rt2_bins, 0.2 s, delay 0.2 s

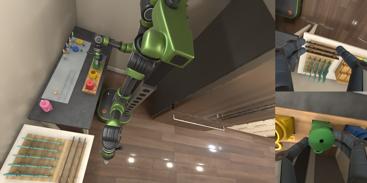R 356 -103 958, 1 -6 -100, 25 -97 6, 52, tips 0 -35 145, 12 33 147, -12 35 147. L 117 631 1151, 0 0 -100, -22 97 0, 70, tips 0 44 146, 12 -43 147, -12 -43 147. Base. Camera 213 655 2012, -24 -46 -85, -94 -13 33

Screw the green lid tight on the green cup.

0 128 128 128 129 127 65 181 128 128 128 128 128 128 128 128 128 128 128 128 128 128 128 113 128 128 128 128 128 128 128 128 128 128 128 128
